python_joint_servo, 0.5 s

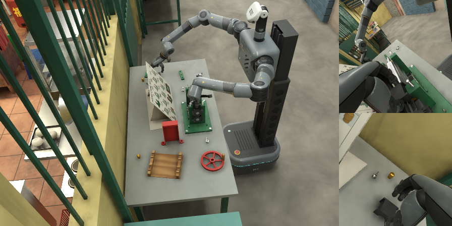R joints 79 68 -105 66 -88 28 -150, 688 -355 55, 0 -1 -100, 99 -13 0, 48, tips 17 15 123, 26 79 124, 6 80 124, -13 40 67. L joints 90 87 -88 112 138 -60 -66, 493 201 198, 0 -1 -100, 10 99 -1, 28, tips 16 -25 123, 26 -69 124, 6 -69 125, -14 -43 56. Torso joints 640. Base. Camera 737 1512 1547, -4 -68 -73, -99 15 -9
right.servo_j([1.384, 1.180, -1.832, 1.153, -1.540, 0.487, -2.624])
right.gripper.move(0.048)
right.move_thumb(0.017, 0.015, 0.123)
right.move_index(0.026, 0.079, 0.124)
right.move_middle(0.006, 0.080, 0.124)
right.move_ring(-0.013, 0.040, 0.067)
left.servo_j([1.563, 1.512, -1.539, 1.958, 2.403, -1.055, -1.157])
left.gripper.move(0.028)
left.move_thumb(0.016, -0.025, 0.123)
left.move_index(0.026, -0.069, 0.124)
left.move_middle(0.006, -0.069, 0.125)
left.move_ring(-0.014, -0.043, 0.056)
torso.move(0.640)
base.move(0.000, 0.000, 0.000)

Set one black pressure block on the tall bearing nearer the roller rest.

right.servo_j([1.378, 1.174, -1.832, 1.146, -1.541, 0.481, -2.622])
right.gripper.move(0.050)
right.move_thumb(0.017, 0.014, 0.123)
right.move_index(0.026, 0.080, 0.124)
right.move_middle(0.006, 0.079, 0.124)
right.move_ring(-0.013, 0.040, 0.066)
left.servo_j([1.564, 1.514, -1.539, 1.959, 2.404, -1.056, -1.157])
left.gripper.move(0.013)
left.move_thumb(0.020, -0.056, 0.112)
left.move_index(0.025, -0.052, 0.120)
left.move_middle(0.006, -0.054, 0.119)
